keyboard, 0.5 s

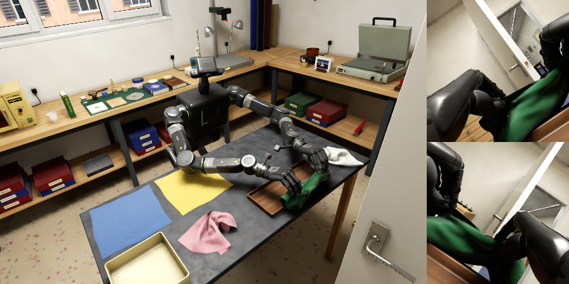R 282 727 745, 61 60 -51, 46 -80 -39, 5, tips 8 29 125, 18 45 124, 5 53 127, -13 47 122, -27 49 109. L 393 715 829, 30 60 -74, -24 80 55, 0, tips 17 -36 125, 24 -50 126, 3 -49 126, -13 -47 122, -27 -49 110. Base. Camera 823, -4 54 84, 100 8 0

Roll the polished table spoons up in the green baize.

R> a18 f18 w24 i6 j4 x5 L> a17 f23 w24 i6 j5
